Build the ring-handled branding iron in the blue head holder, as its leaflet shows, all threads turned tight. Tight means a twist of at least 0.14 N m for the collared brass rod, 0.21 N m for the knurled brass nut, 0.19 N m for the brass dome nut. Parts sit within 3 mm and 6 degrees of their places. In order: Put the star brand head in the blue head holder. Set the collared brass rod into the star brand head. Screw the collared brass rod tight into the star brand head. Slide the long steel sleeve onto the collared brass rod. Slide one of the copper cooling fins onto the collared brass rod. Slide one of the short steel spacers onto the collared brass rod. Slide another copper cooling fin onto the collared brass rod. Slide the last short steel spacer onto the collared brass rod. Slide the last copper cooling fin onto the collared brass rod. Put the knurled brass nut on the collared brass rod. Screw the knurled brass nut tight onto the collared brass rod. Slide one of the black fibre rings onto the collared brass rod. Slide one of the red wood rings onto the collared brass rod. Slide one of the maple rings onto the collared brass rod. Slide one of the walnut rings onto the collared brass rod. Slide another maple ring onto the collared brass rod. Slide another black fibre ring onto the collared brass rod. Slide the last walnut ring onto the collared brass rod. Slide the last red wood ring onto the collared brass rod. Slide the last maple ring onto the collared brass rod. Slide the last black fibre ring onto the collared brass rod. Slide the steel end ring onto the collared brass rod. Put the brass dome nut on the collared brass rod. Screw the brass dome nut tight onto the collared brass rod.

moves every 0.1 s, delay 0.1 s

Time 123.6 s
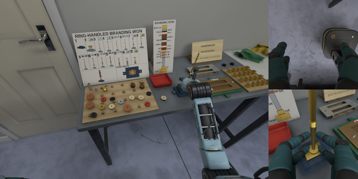C545 R574614378520553582597500476011t519486631i519514631m481518632r481484631e568618264 L399628260500600500598500520112t519566631i519434631m481434631r481566631e381553189 E488545

R501500500500510500500m500475488r500524490
hold
Rm500474487
Rr500524490
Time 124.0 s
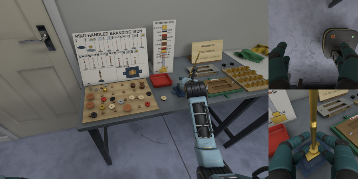C545 R575614378528553580594500467011t519486631i519514631m481518632r481484631e564619266 L399628261500600500598500520112t519566631i519434631m481434631r481566631e381553189 E488545

Rm500473487
Rm500473486r500525489
R501500499500504500500m500472486
R501500499500510500500m500472485
R501499499500511500500m500471485r500526489e489499507
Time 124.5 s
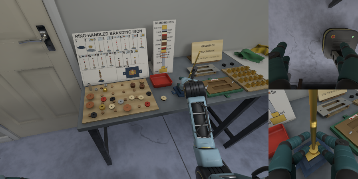C545 R575614378530553579594500465011t519486631i519514631m481517632r481484631e563619266 L399628261500600500598500520112t519566631i519434631m481434631r481566631e381553189 E488545

R501499499500508500500
Rm500470484r500526488
hold
Rm500469483r500527488
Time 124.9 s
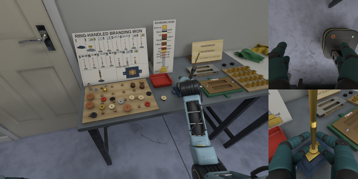C545 R575614377536553576590500457011t519486631i519514631m481517632r481484631e561618267 L399628260500600500598500520112t519566631i519434631m481434631r481566631e381553189 E488545

hold
R501499499500502500500m500468482
R501499499500506500500
R501499500500511500500m500468481r500528487
R501499500500515500500m500467481
R501499500501516500500
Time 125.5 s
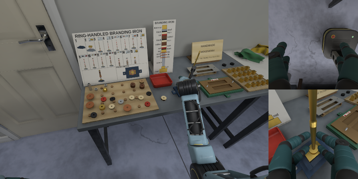C545 R575614378540553574588500452011t519486631i519514631m481517632r481484632e559618269 L399628260500600500598500520112t519566631i519434631m481434631r481566631e381553189 E488545

Rm500466480r500529487
R501499499500506500500
Rr500529486
Rm500465479
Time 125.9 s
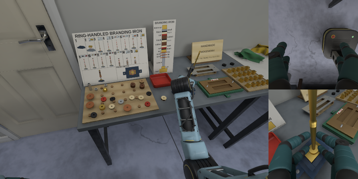C545 R575614377550553569581500441011t519486631i519514631m481517632r481484632e555617271 L399628260500600500598500520112t519566631i519434631m481434631r481566631e381553189 E488545

Rr500530486
hold
R501499499500504500500r500530485
R501499499500509500500m500464478
R501499499500514500500r500531485
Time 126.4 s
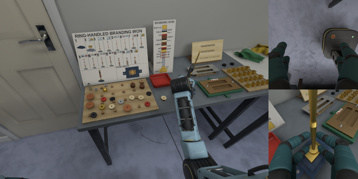C545 R575614377551553568580500440011t519486631i519514631m481517632r481484632e554617271 L399628260500600500598500520112t519566631i519434631m481434631r481566631e381553188 E488545

R501499499500516500500
R501499499500514500500m500463478
R501499499
Rm500462477r500531484
